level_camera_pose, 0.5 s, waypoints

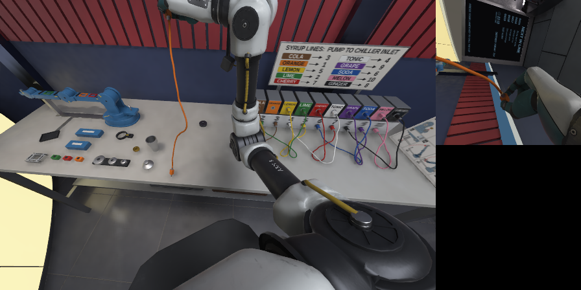R -120 64 486, -59 25 77, -77 -46 -44, 1, tips 15 36 124, 16 59 125, 7 45 63, -10 43 56, -22 42 51. Base. Head -25 48. Camera 600, 1 76 64, 100 -1 0
R470516371441525577423454456001t500500500i500500500m500500500r500500500l500500500 B500500500 E500500

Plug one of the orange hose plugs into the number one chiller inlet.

R503549384483546587401496483001t504533484i507468483
